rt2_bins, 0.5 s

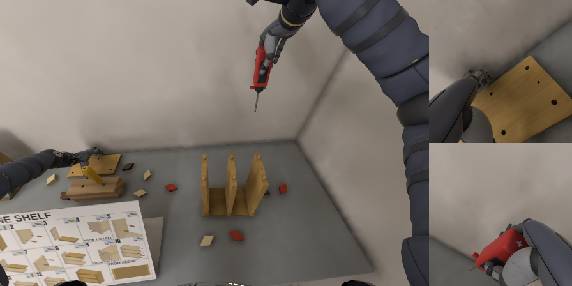R 612 -149 483, 0 0 -100, 100 7 0, 34, tips 25 29 122, 23 79 125, 4 78 125, -12 65 120, -27 73 109. L 574 606 15, -3 -1 -100, -100 -9 3, 96, tips 15 36 106, 21 -129 107, 4 -130 108, -13 -130 105, -31 -125 83. Base. Head 0 47. Camera 131 0 670, 68 0 -73, 0 -100 0

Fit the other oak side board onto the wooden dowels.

0 128 128 128 128 128 128 204 128 128 128 128 128 128 128 128 128 128 128 128 128 128 128 128 128 126 128 128 128 0 128 124 132 128 132 132 128 132 132 128 132 131 130 131 132 128 128 128 128 128
